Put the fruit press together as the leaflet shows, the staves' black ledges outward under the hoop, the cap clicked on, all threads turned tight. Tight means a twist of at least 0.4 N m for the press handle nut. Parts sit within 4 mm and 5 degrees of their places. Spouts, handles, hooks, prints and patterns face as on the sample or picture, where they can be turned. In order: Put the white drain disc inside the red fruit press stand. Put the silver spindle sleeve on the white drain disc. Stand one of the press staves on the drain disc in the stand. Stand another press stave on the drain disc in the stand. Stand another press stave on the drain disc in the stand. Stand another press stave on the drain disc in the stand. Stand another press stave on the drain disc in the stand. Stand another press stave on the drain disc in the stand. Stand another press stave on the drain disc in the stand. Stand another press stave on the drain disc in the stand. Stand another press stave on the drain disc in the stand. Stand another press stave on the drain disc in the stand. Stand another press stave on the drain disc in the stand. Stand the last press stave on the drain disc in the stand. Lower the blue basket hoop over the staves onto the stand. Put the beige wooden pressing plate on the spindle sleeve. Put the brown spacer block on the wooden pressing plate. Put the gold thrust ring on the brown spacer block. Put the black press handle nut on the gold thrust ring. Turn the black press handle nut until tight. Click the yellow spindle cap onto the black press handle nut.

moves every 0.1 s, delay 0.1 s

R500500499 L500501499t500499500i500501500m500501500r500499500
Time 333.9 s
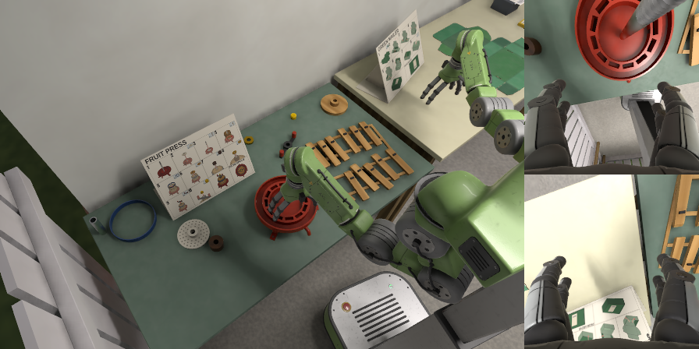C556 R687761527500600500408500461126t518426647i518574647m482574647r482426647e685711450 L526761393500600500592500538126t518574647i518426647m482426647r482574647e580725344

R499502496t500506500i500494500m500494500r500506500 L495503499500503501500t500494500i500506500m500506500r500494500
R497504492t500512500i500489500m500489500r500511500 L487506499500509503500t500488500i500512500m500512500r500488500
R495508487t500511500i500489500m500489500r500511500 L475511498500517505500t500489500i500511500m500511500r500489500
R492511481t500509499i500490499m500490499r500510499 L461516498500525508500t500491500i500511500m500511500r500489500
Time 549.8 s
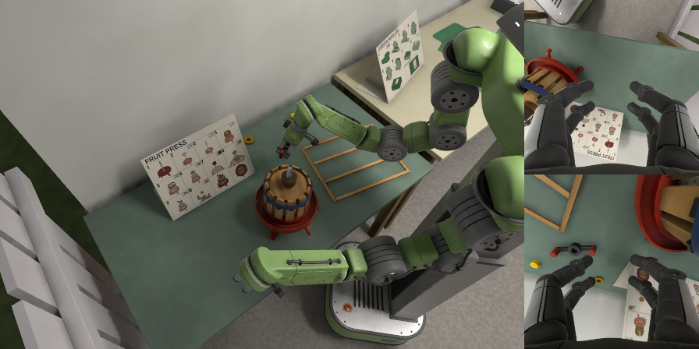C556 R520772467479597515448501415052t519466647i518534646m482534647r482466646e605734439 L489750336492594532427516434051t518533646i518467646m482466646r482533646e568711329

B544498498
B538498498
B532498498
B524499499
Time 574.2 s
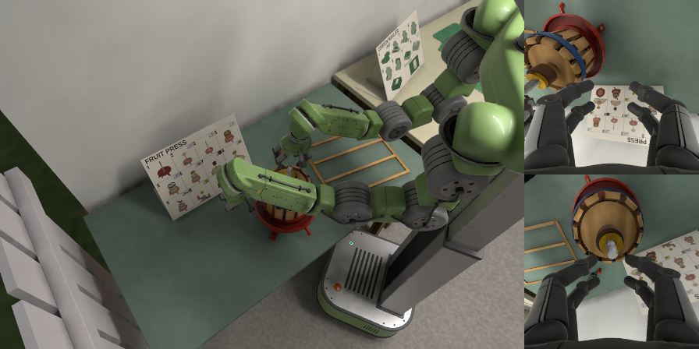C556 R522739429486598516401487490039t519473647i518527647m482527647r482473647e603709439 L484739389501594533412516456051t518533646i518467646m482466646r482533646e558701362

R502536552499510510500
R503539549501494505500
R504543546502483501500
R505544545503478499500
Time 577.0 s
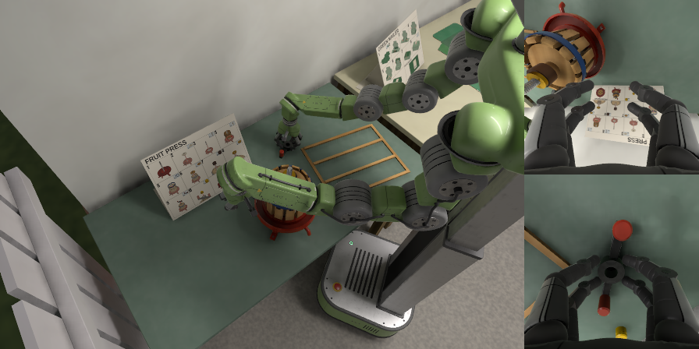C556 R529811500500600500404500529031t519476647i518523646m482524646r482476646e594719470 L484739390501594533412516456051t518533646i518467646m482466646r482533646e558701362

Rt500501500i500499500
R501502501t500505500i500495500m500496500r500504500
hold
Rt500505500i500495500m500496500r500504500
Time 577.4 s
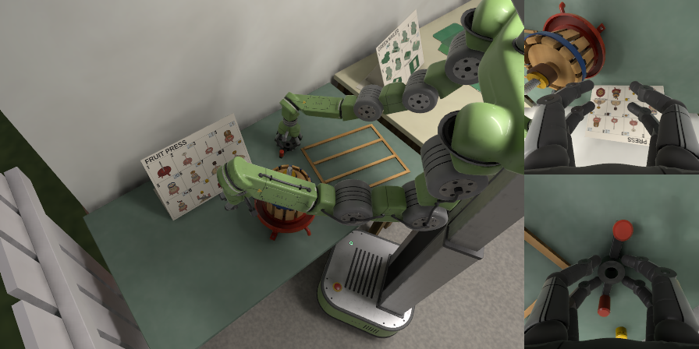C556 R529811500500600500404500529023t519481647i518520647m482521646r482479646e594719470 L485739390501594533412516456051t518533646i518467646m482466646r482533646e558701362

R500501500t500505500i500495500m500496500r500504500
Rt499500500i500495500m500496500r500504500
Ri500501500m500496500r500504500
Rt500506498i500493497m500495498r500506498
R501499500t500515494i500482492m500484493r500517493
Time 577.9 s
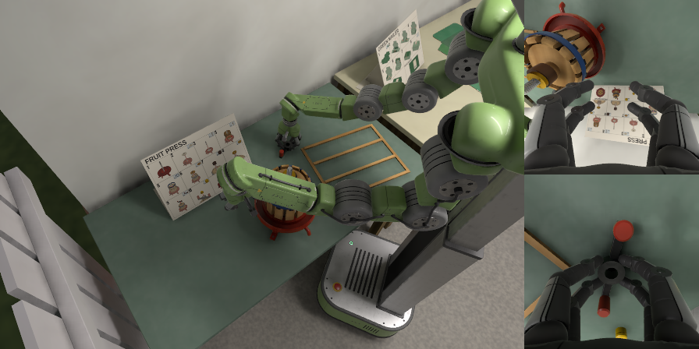C556 R529811500500600500404500529018t518483647i518517646m482518646r482482646e594719470 L485739390501594533412516456051t518533646i518467646m482466646r482533646e558701362

R500492500t500519492i500476489m500478490r500522490
R500482499500498501500i500476489m500477490r500522490
R499473495500489501500t500519492i500474488m500475488r500523489
R500468489500478500500t500521490i500472485m500472486r500526487
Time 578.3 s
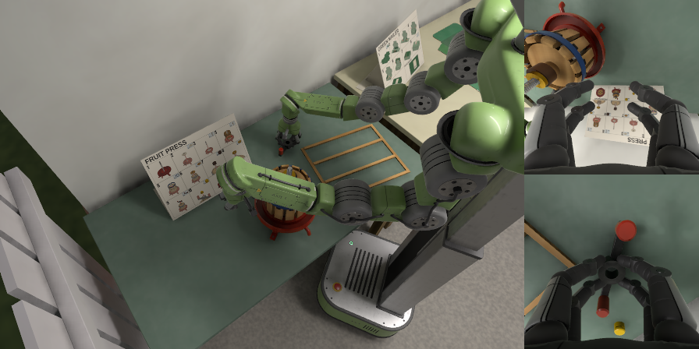C556 R529804499499600500403499523014t519485646i518515646m482516646r482485645e597720468 L484739390501595533412516456051t518533646i518467646m482466646r482533646e559701362

R498472483500464500500t499522489i500470484m500471485r500527486 L502500499
R497480477500452500500
R497484475501446500500
R496484475501445501500
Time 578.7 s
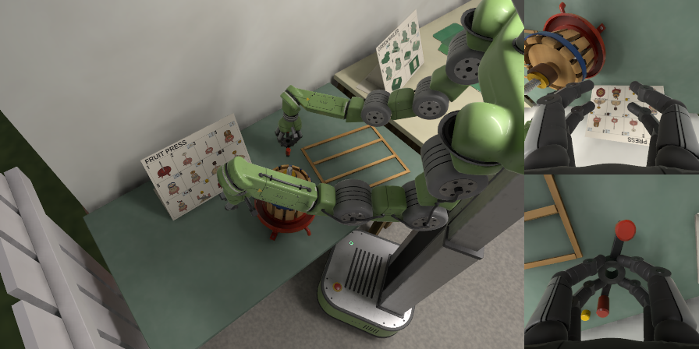C556 R527794489499600501414499449014t519485646i518515646m482516646r482485645e600720463 L484739390501594533412516456051t518533646i518467646m482466646r482533646e558701362

R496483475500446501500
R497480475500446500500
R497477475501446500500
R497474475501446500500
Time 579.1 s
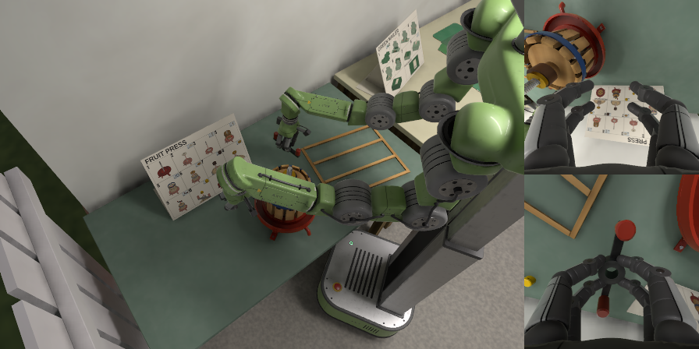C556 R526786479498600500468499405014t519485646i518515646m482516646r482485645e601718459 L484739390501594533412516456051t518533646i518467646m482466646r482533646e558701362

R496471474501446500500
R495468474501445500500
R496465473500445499500
R496462474500446499500
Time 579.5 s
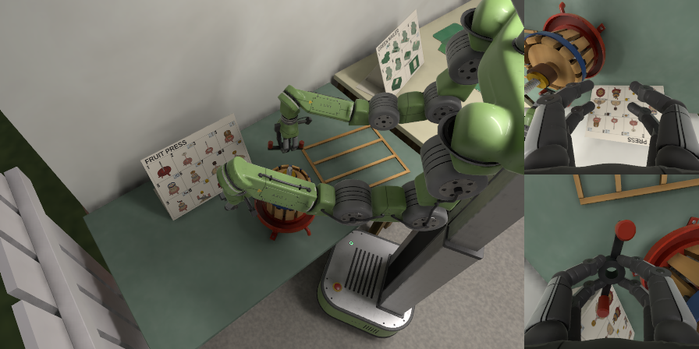C556 R523772468498600500548501412014t519485646i518515646m482516646r482485645e601713455 L484739390501594533412516456051t518533646i518467646m482466646r482533646e558701362

R495460474500446499500
R495458473500446499500
R495458473500446500500
R496459473500445500500
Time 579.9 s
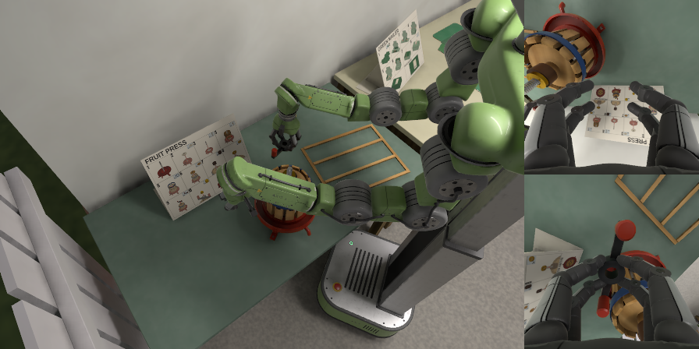C556 R521755456499600499597500475014t519485646i518515646m482516646r482485645e598703451 L484739390501594533412516456051t518533646i518467646m482466646r482533646e558701362

R497461473500445499500
R498464472500446499500
R500469471500446500500
R502473469499446500500
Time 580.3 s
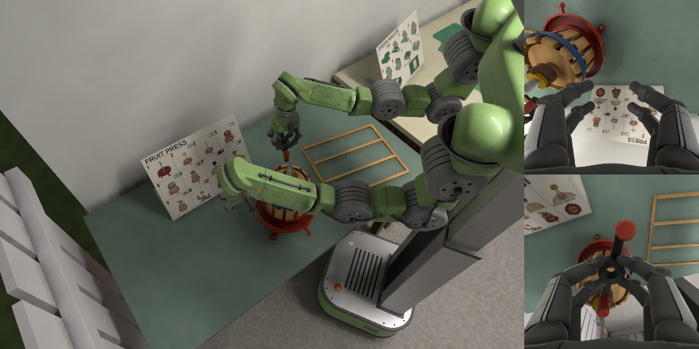C556 R519739444501600500584500554014t519485646i518515646m482516646r482485645e595691446 L484739390501594533412516456051t518533646i518467646m482466646r482533646e558701362

R504478468499446500500e498482488
R506482467500446501500e499490487
R508488467500447501500e501494487
R508492468500450500500e501495488
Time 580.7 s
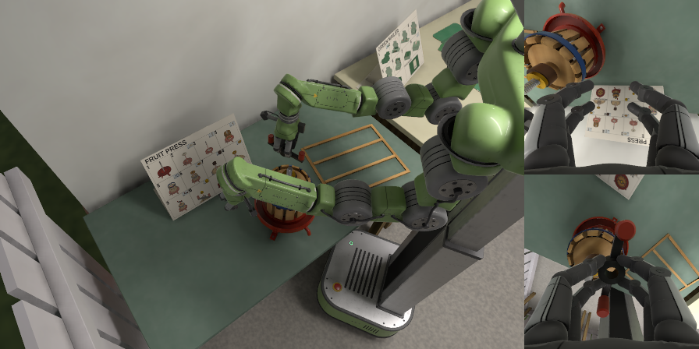C556 R521731429500600500519500598014t519485646i518515646m482516646r482485645e596686441 L484739390501594533412516456051t518533646i518467646m482466646r482533646e558701362

R508496472500458500500e500495490
R507498478500466500500
R505502486499477500500
R503505493499487500500
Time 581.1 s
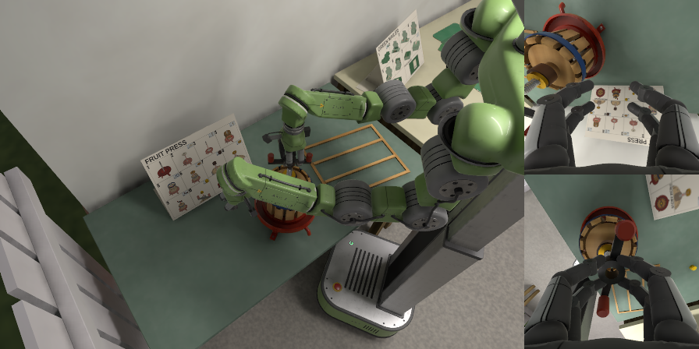C556 R523731419500600501468499595014t519485646i518515646m482516646r482485645e597685437 L484739390501594533412516456051t518533646i518467646m482466646r482533646e558701362

R503504497
hold
Ri500471485r501527487
hold
hold
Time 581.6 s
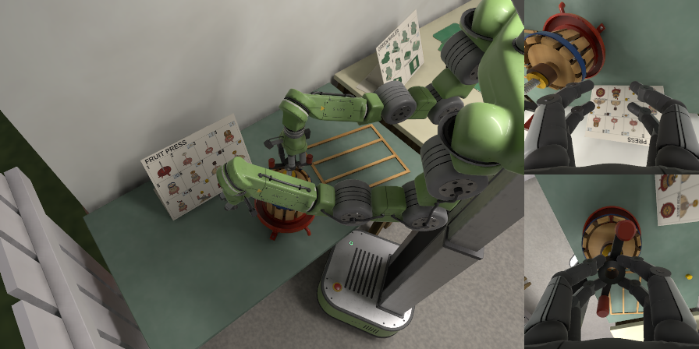C556 R523732418500600500464500593014t519485646i518515646m482516646r482485645e597686437 L484739390501594533412516456051t518533646i518467646m482466646r482533646e558701362

hold
hold
hold
R502499501500499500500
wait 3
R502503501500500501500
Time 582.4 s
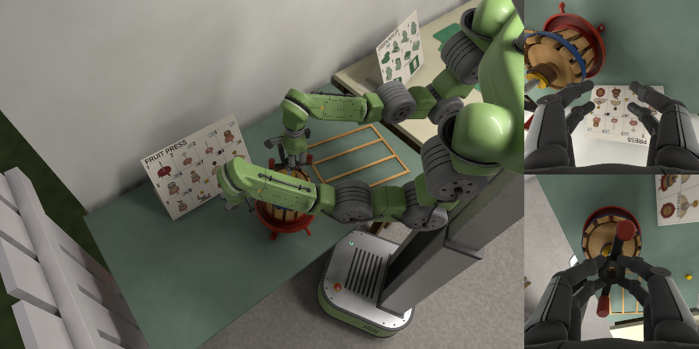C556 R523732418500600500463500593014t519485646i518515646m482516646r482485645e597686437 L484739390501594533412516456051t518533646i518467646m482466646r482533646e558701362

R502506501
R502507501
R501508500
R501514500
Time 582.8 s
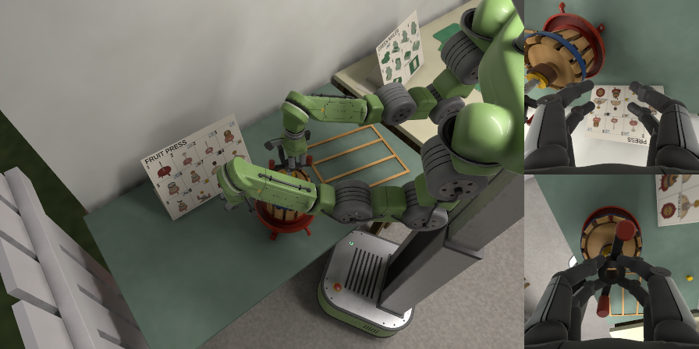C556 R523736418500600500463500593014t519485646i518515646m482516646r482485645e597688437 L484739390501594533412516456051t518533646i518467646m482466646r482533646e558701362

R502518501
R502517501
R502512500
R502506500
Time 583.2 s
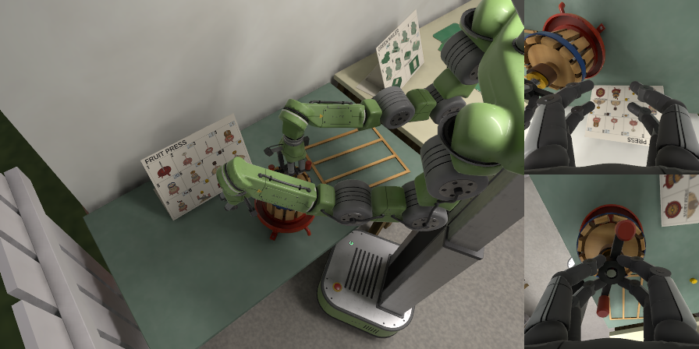C556 R523742418500600500463500593014t519485646i518515645m482516645r482485645e598692437 L484739390501594533412516456051t518533646i518467646m482466646r482533646e558701362

hold
R502501501499500500500
Ri501471485m501471484r501526487
hold
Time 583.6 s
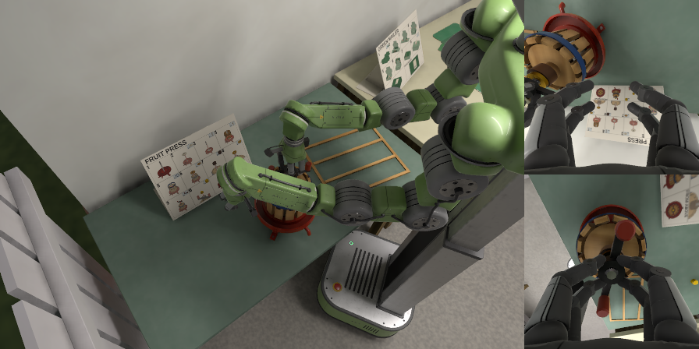C556 R523742418499600499463500593014t519485646i518515645m482516645r482485645e598692437 L484739390501594533412516456051t518533646i518467646m482466646r482533646e558701362

R502501500500502500500t499521490i501472487m501472485r501525488
R501501500500510500500t499519491i501474488m501474487r501523490
R501501501500521500500t499518492i501476489m501476488r501521491
R502501501500533500500t499517492i501477490m501477488r501520491
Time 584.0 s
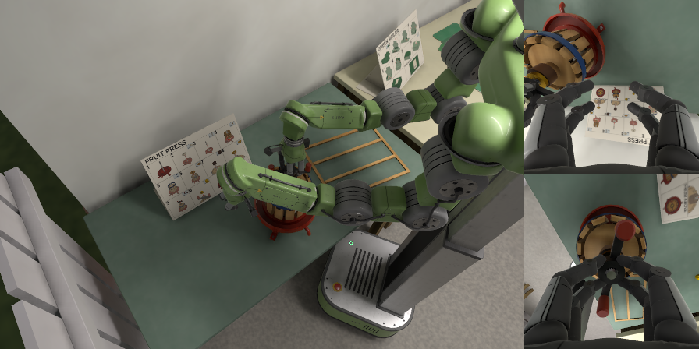C556 R523742418499600500485500599014t519485646i518515645m482516645r482485645e598693437 L485739390501594533412516456051t518533646i518467646m482466646r482533646e558701362

R502501501500543500500i501478490m501477489r501519492
R502501501499551500500i501479491m501478489r501519492
R502501501499556500500t499516492i501479491m501478489r501518492
R502501500500558500500t499516493i501479492m501479490r501518493
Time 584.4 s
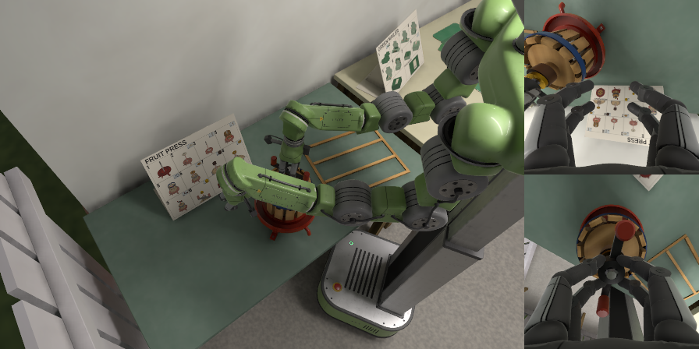C556 R523743418499600500550500587014t519485646i518515645m482516645r482485645e597697437 L484739390501594533412516456051t518533646i518467646m482466646r482533646e558701362

R502501500500558500500i501480492m501479490r501518493
R502501500499558500500i501480492m501479490r501518493
R502501500499558500500
R502502500500558500500i501481492m501480491r501518493
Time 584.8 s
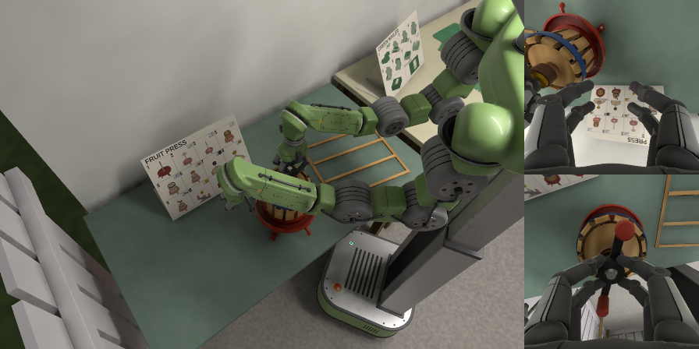C556 R523743418500600501600500507014t519484646i518515646m482516645r482484646e596702436 L484739390501594533412516456051t518533646i518467646m482466646r482533646e558701362

R502502500500558500500i501481492m501480491r501518493
R502502500500557500500i501481492m501480491r501518493e497502500
R502502500500558500500i501481492m501480491r501518493e498497500
R502502500500558501500i501481492m501480491r501518493e498496500
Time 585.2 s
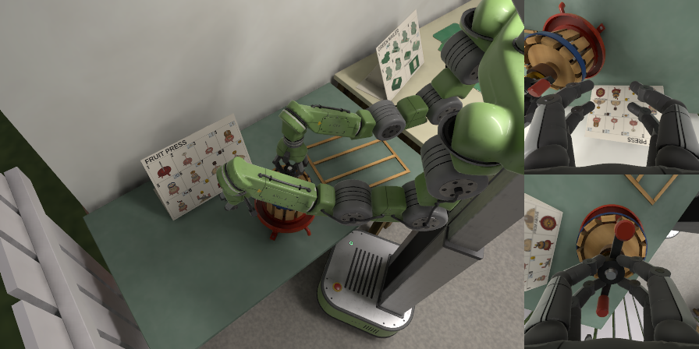C556 R523743418500600501569501428014t519484646i518515646m482516645r482484646e595704436 L484739390501594533412516456051t518533646i518467646m482466646r482533646e559701362

R502502500500558501500i501481492m501480491r501518493e498497501
R502502501499558500500i501481492m501480490r501518492e497498501
R502502501499558500500i501481492m501480490r501518492e497498501
R502502500500558500500i501481492m501480490r501518492e499497500
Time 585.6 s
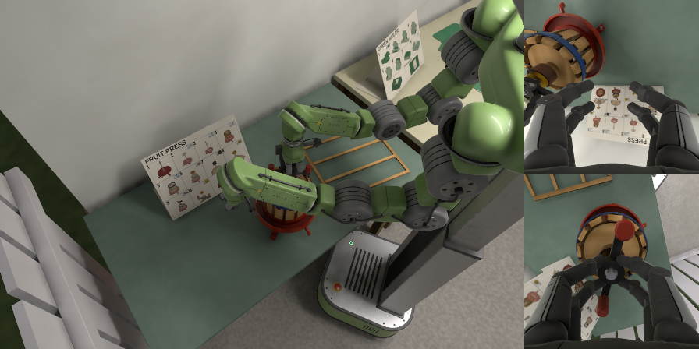C556 R523743418501600500501500400014t519484646i518515646m482516645r482484645e595704436 L484739390501594533412516456051t518533646i518467646m482466646r482533646e559701362

R502502500500558500500i501481493m501480491r501518493e499497500
R502502500500558501500i501481493m501480491r501518493e499498500
R502502500500558500500i501481493m501480491r501518493e499499500
R502502500500558500500i501481492m501480490r501518492e499499500
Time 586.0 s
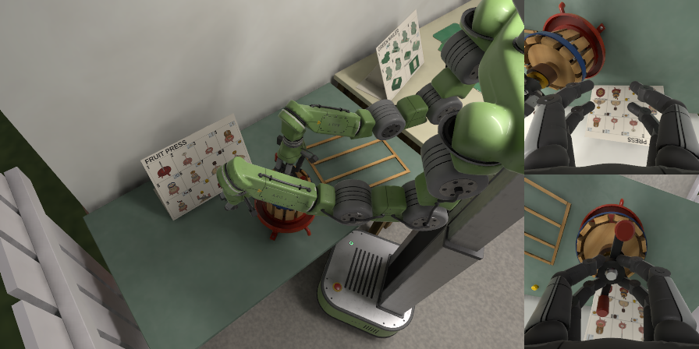C556 R523743418501600500424500435014t519485646i518515646m482516646r482484645e595704436 L485739390501594533412516456051t518533646i518467646m482466646r482533646e559701362

R502502500500558500500i501481492m501479490r501518492e499498500
R502502500500558500500i502481492m501480490r502518492
R502502500500558500500i502481492m501480490r502518492
R502502500500555500500i502481492m502479490r502518493
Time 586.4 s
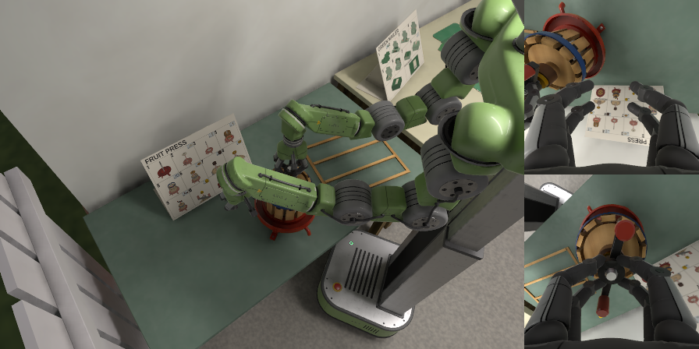C556 R523743418500600499401500517014t519485646i518515646m482516645r482485645e594706436 L484739390501594533412516456051t518533646i518467646m482466646r482533646e558701362

R502502500500550500500i502481492m502479490r502518493e497503499
R502501500500539500500i502481492m502479490r502517493
R502501500500526500500i502481492m502479490r502518493
R502501500500516500500i502481492m502479490r502517493
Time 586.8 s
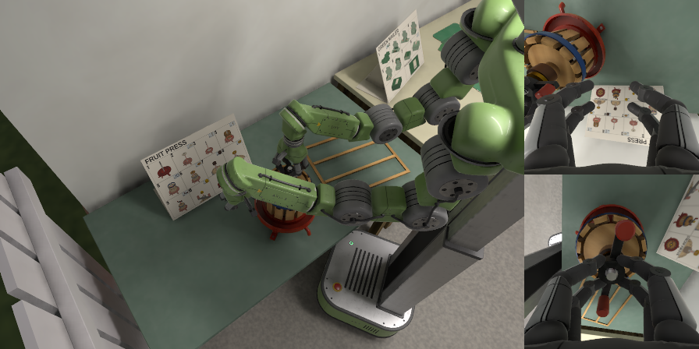C556 R523743418499600499428500569014t519485646i518515646m482516646r482485645e594709436 L484739390501594533412516456051t518533646i518467646m482466646r482533646e558701362

R502501500500509500500i502481492m502479490r502517493
R501501500500504500500i502481492m502479490r502517493
Ri502481492m502479490r502517493
Ri502481492m502479490r502518493
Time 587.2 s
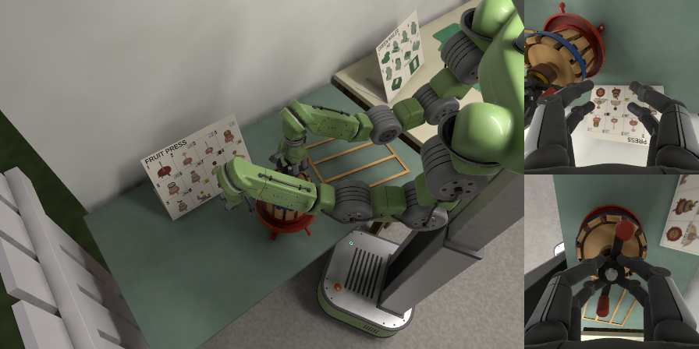C556 R523743418499600499434500575014t519485646i518515646m482516646r482485645e594709436 L485739390501594533412516456051t518533646i518467646m482466646r482533646e559701362

Ri502481492m502479490r502517493
R502502500t499512495i501485495m501484493r501513495
Rt500504498i500495498m500494498r500505498
Rt500499500i500501500m500501500r500499500
Rt500499500i500501500m500501500r500499500
R501500501t500498500i500501500m500501500r500498500
R501495501t500497500i500502500m500501500r500498500
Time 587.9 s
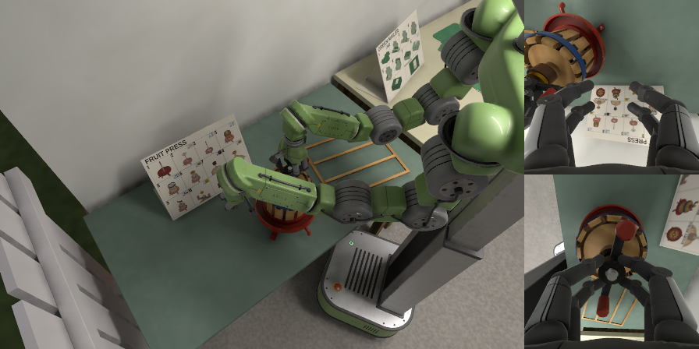C556 R523743418499600499434500575018t520483646i518517646m482518646r482483646e594709436 L484739390501594533412516456051t518533646i518467646m482466646r482533646e558701362

R501490501500498500500t500493500i500505500m500505500r500494500
R501488500500489500500t499494500i500507500m500507500r500493500
R501491500500479500500i500505500m500505500r500495501
R502495501500467500500m500502500r500498501
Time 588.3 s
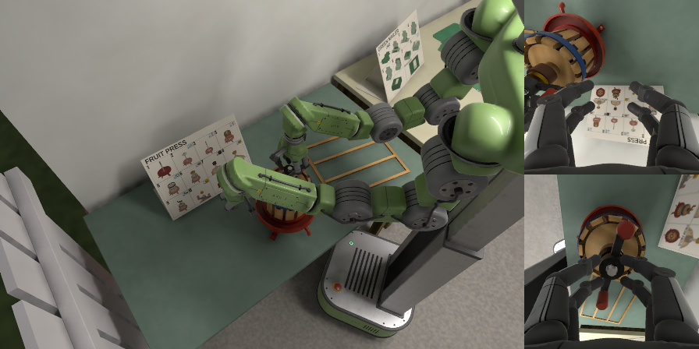C556 R523739418499600499426500567031t519476646i518523646m482524646r482477646e594705436 L484739390501594533412516456051t518533646i518467646m482466646r482533646e558701362

R502497501501457500500
R501499501501450500500
R501500500500445500500
R501501500500443500500
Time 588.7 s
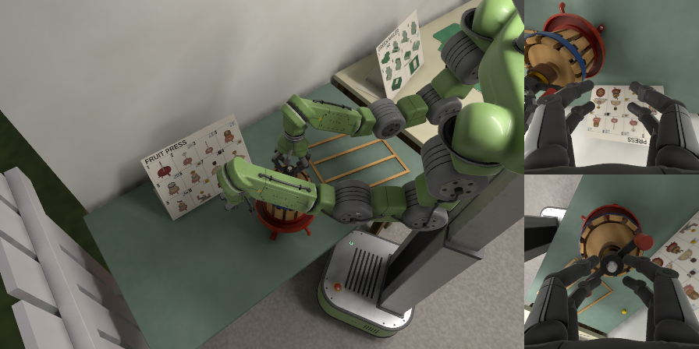C556 R523738418500600500400500495033t519476646i518524646m482525646r482476647e595701436 L484739390501594533412516456051t518533646i518467646m482466646r482533646e558701362

R501501500500442500500
R502501500500442500500
R502501501500442500500
R502501501500442500500
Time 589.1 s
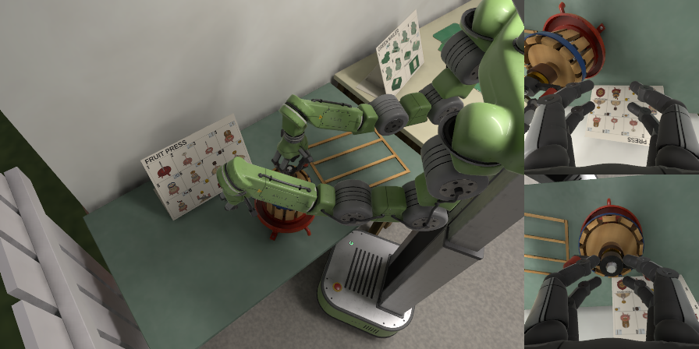C556 R523738418500600500440500420033t519476646i518524646m482525646r482476647e596697436 L484739390501594533412516456051t518533646i518467646m482466646r482533646e558701362

R501500500500442500500
R501500500500442500500
R501500500500443500500
R502501501500443500500
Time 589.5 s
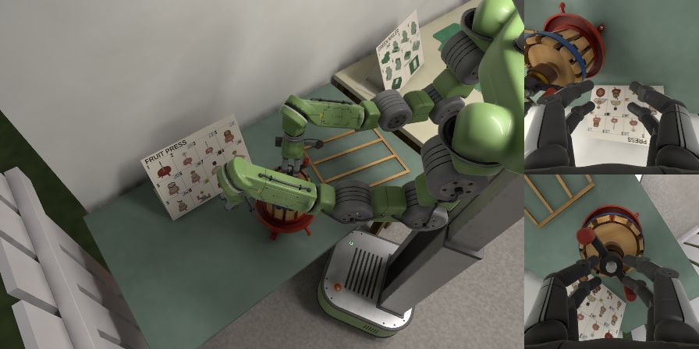C556 R523738418500600500512500401033t519476646i518524646m482525646r482476647e597692437 L484739390501594533412516456051t518533646i518467646m482466646r482533646e558701362

R502501501500442501500
R502501501500442501500
R502501500500442500500
R501500500500442500500e498496499 Le498496500
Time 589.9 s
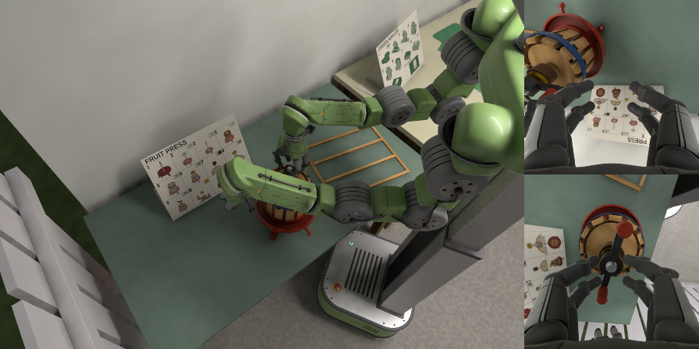C556 R523738418500600500584500445033t519476646i518524646m482525646r482476647e598688437 L484739390501594533412516456051t518533646i518467646m482466646r482533646e558701362

R501500501500442500500
R501501501500442500500e498498500 Le498496500
R501500500500442501500
R502501500500443501500
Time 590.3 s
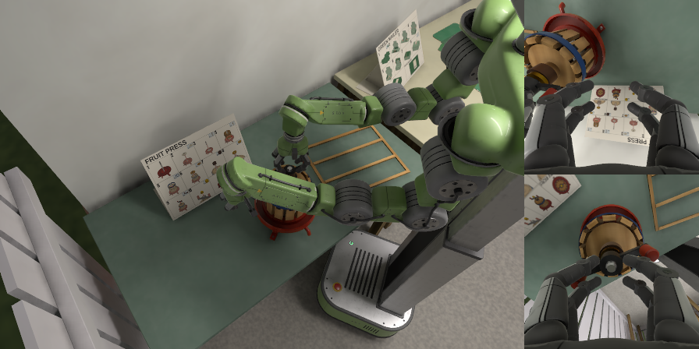C556 R523738418500600500596500529033t519476646i518524646m482525646r482476647e598688437 L484739390501594533412516456051t518533646i518467646m482466646r482533646e559700362

R502500501500442500500
R502501501500442500500
R501501501500442500500
R501501500500442500500
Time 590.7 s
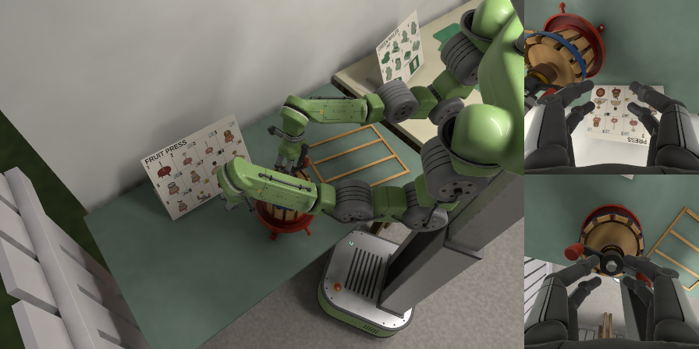C556 R523738418500600500529500596033t519476646i518524646m482525646r482476647e598684437 L485739390501594533412516456051t518533646i518467646m482466646r482533646e559700362

R501500501500444501500
R502505501500450501500
R502509501500457500500
R502510500500467500500
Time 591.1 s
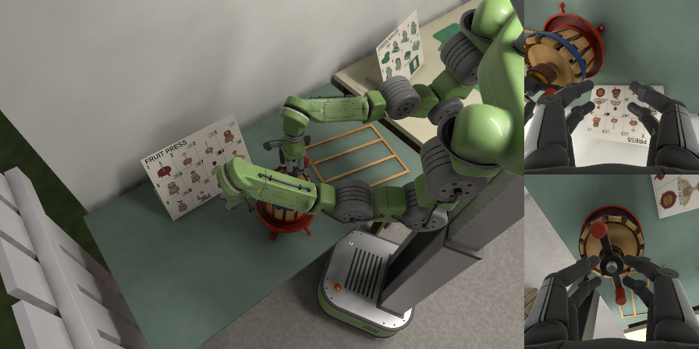C556 R523739418500600500462500593033t519476646i518524646m482525646r482476647e598682437 L484739390501594533412516456051t518533646i518467646m482466646r482533646e559700362

R501508500500477500500
R501505501500487500500
R501503501
R502506501
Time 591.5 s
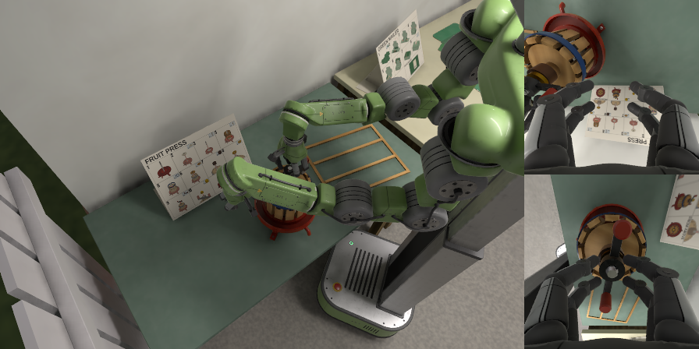C556 R523742418500600500436500577033t519476646i518524646m482525646r482476647e598683437 L484739390501594533412516456051t518533646i518467646m482466646r482533646e559700362

R502510500500500500500
R502507500
hold
R501501501
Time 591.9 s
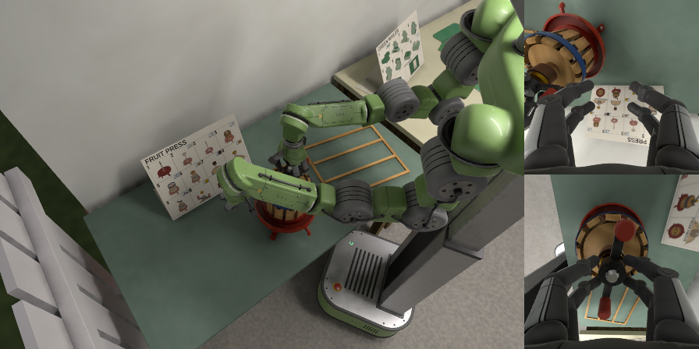C556 R523745418500600500436500577033t519476646i518524646m482525646r482476647e598684437 L484739390501594533412516456051t518533646i518467646m482466646r482533646e559700362

hold
Rt500502500i500498500m500498500r500503500
R502501500t500505500i500496500m500496500r500505500
R502502500r500505500
Rt500505500i500496500m500496500r500505500e499502500
Rt500505500i500496500m500496500r500505500
